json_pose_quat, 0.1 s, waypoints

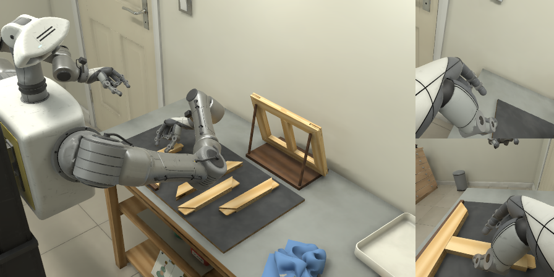R 516 158 54, -63 1 -78, 2 100 0, 24, tips 14 23 134, 17 79 135, 7 48 71, -11 46 63. L 524 420 180, 43 -70 -57, -85 -52 0, 29, tips 14 -20 134, 16 -82 135, 7 -47 81, -11 -43 71. Base. Camera -292 -1088 1089, 53 64 -56, 77 -63 0
{"right": {"position": [0.516, 0.158, 0.054], "rotation": [0.334, -0.010, -0.943, -0.003], "gripper": 0.024, "thumb": [0.014, 0.023, 0.134], "index": [0.017, 0.079, 0.135], "middle": [0.007, 0.048, 0.071], "ring": [-0.011, 0.046, 0.063]}, "left": {"position": [0.524, 0.420, 0.180], "rotation": [0.227, 0.775, -0.432, 0.402], "gripper": 0.029, "thumb": [0.014, -0.020, 0.134], "index": [0.016, -0.082, 0.135], "middle": [0.007, -0.047, 0.081], "ring": [-0.011, -0.043, 0.071]}, "base": [0.000, 0.000, 0.000]}

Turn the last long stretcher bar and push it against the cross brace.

{"right": {"position": [0.518, 0.076, 0.083], "rotation": [0.351, -0.150, -0.923, -0.056], "gripper": 0.027, "thumb": [0.014, 0.022, 0.134], "index": [0.016, 0.080, 0.135], "middle": [0.007, 0.047, 0.079], "ring": [-0.011, 0.043, 0.071]}, "left": {"rotation": [0.225, 0.774, -0.434, 0.401], "gripper": 0.028, "index": [0.017, -0.082, 0.136]}, "base": [0.000, -0.001, -0.001]}
